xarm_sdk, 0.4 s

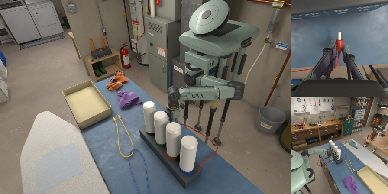R 606 161 51, 6 3 -100, -16 -99 -4, 13. Base. Camera 1136 698 922, -42 -65 -64, -79 61 -9
arm.set_servo_cartesian([605.5, 161.2, 51.4, -177.5, -3.3, -9.2])
arm.set_gripper_position(93)
base.move(0.0, 0.0, 0.0)

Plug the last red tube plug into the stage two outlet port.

arm.set_servo_cartesian([616.1, 111.7, 41.9, -179.8, -0.6, -2.9])
arm.set_gripper_position(0)
base.move(0.1, 0.1, 0.0)
